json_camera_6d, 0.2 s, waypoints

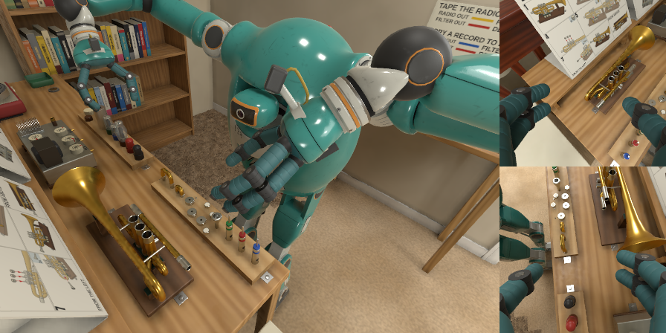R -353 -171 692, 32 93 20, -76 38 -53, 79, tips 0 -52 146, 12 44 147, -12 44 147. L -23 14 351, -80 51 31, 3 -49 87, 79, tips 0 53 146, 12 -43 147, -12 -43 147. Base. Camera 1397, 6 -77 -63
{"right": {"position": [-0.353, -0.171, 0.692], "rotation": [0.567, -0.017, -0.823, -0.759, 0.378, -0.531], "gripper": 0.079, "thumb": [0.000, -0.052, 0.146], "index": [0.012, 0.044, 0.147], "middle": [-0.012, 0.044, 0.147]}, "left": {"position": [-0.023, 0.014, 0.351], "rotation": [-0.596, -0.709, -0.377, 0.031, -0.490, 0.871], "gripper": 0.079, "thumb": [0.000, 0.053, 0.146], "index": [0.012, -0.043, 0.147], "middle": [-0.012, -0.043, 0.147]}, "base": [0.000, 0.000, 0.000]}

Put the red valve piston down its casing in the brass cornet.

{"right": {"position": [-0.353, -0.170, 0.692], "rotation": [0.578, -0.022, -0.815, -0.753, 0.371, -0.544], "gripper": 0.062, "thumb": [0.000, -0.044, 0.146], "index": [0.012, 0.032, 0.147], "middle": [-0.012, 0.032, 0.147]}, "left": {"position": [-0.025, 0.023, 0.371], "rotation": [-0.640, -0.731, -0.236, 0.175, -0.437, 0.882], "gripper": 0.061, "thumb": [0.000, 0.044, 0.146], "index": [0.012, -0.031, 0.147], "middle": [-0.012, -0.031, 0.147]}, "base": [0.000, 0.000, 0.000]}
